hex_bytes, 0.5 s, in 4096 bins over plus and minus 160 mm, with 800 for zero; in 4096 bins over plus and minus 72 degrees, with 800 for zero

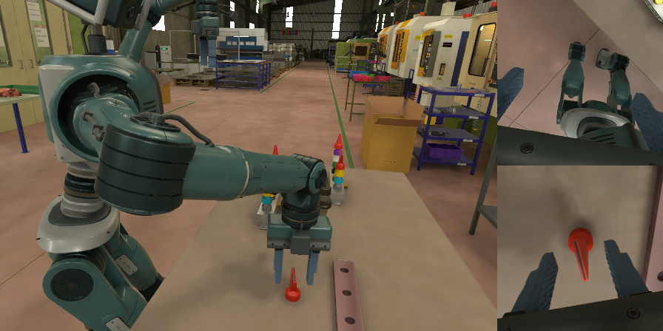R 95 407 519, -1 100 -1, 100 1 -4, 49. L -122 41 1033, 0 100 0, 31 0 -95, 110. Base. Camera 457, 1 34 94, 100 -2 0

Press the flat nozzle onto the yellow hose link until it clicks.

8048089828037FE7FFEE7800800800800800800000800800800
